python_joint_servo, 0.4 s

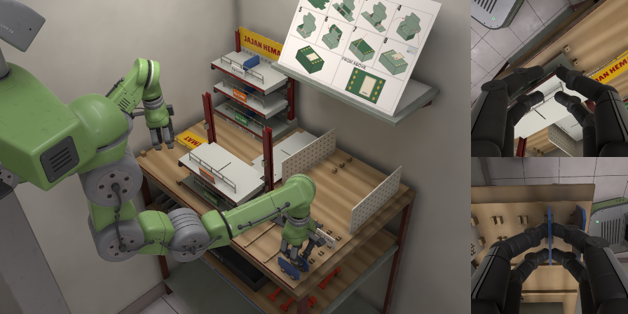R joints 29 -7 52 51 140 118 -57, 460 -410 907, 0 0 -100, -98 21 0, 0, tips 19 -6 146, 18 7 146, -18 7 146, -18 -6 146. L joints -18 -17 81 57 109 159 -13, 484 73 1100, 9 -1 -100, 77 63 6, 13, tips 19 14 146, 18 -15 147, -18 -15 146, -18 15 147. Torso joints 835. Base. Camera -357 -872 2062, 60 48 -64, 58 -81 -6
right.servo_j([0.510, -0.119, 0.912, 0.888, 2.446, 2.065, -1.000])
right.gripper.move(0.000)
right.move_thumb(0.019, -0.006, 0.146)
right.move_index(0.018, 0.007, 0.146)
right.move_middle(-0.018, 0.007, 0.146)
right.move_ring(-0.018, -0.006, 0.146)
left.servo_j([-0.306, -0.289, 1.418, 0.997, 1.909, 2.775, -0.235])
left.gripper.move(0.013)
left.move_thumb(0.019, 0.014, 0.146)
left.move_index(0.018, -0.015, 0.147)
left.move_middle(-0.018, -0.015, 0.146)
left.move_ring(-0.018, 0.015, 0.147)
torso.move(0.835)
base.move(0.000, 0.000, 0.000)

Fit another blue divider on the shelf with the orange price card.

right.servo_j([0.510, -0.133, 0.960, 0.894, 2.411, 2.127, -1.035])
right.move_thumb(0.019, 0.019, 0.131)
right.move_index(0.018, -0.028, 0.122)
right.move_middle(-0.018, -0.029, 0.122)
right.move_ring(-0.018, 0.029, 0.122)
